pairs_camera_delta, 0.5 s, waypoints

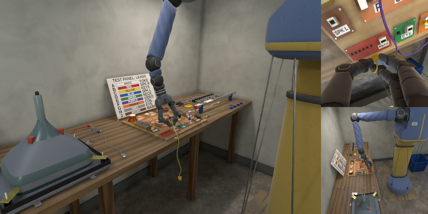R 64 95 1182, 32 94 8, 90 -33 29, 0, tips 0 -13 175, 15 19 179, -15 -3 173. Base. Camera 1232, 0 -96 -29

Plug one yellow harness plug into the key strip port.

position x=+15 y=-39 z=+32 rotation rx=-0.1 ry=+0.0 rz=-0.1 thumb thumb_x=+0 thumb_y=+24 thumb_z=-13 index index_x=+0 index_y=-25 index_z=-11 middle middle_x=+0 middle_y=-8 middle_z=-4 | base forward=+0 left=+0 turn_left=+0.0
